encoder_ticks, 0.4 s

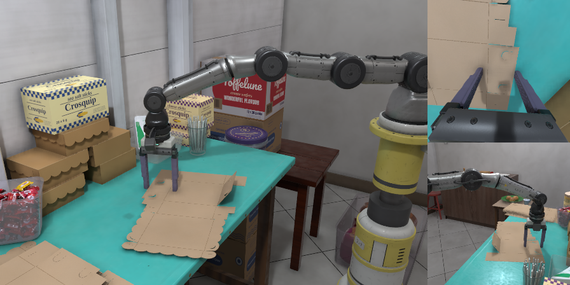R joints 12 89 -12 37 0 67 103, 632 -137 13, -1 1 -100, 91 -42 -1, 69. Camera 732 790 510, -24 -90 -37, -97 26 1
2188,3055,1909,2469,2051,2813,3215,69

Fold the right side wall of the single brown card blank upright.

2182,2972,1933,2627,2035,2667,3230,63
